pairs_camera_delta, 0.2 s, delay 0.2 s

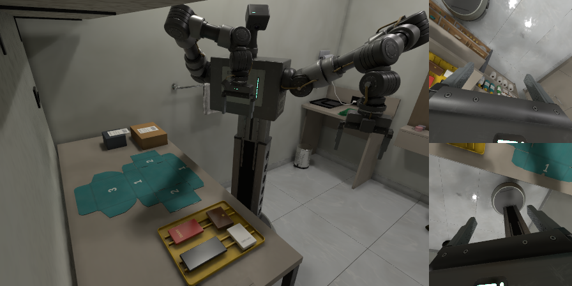R 94 -125 973, -2 90 43, -88 -23 42, 110. L 455 23 738, -2 90 43, 88 22 -42, 110. Base. Camera 633, 2 -90 -43

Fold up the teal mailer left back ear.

R: position x=+0 y=-2 z=+2 rotation rx=-0.2 ry=+0.0 rz=+0.0 | L: position x=+0 y=-3 z=+2 rotation rx=-0.2 ry=+0.0 rz=+0.0 | base forward=+0 left=+0 turn_left=-13.1
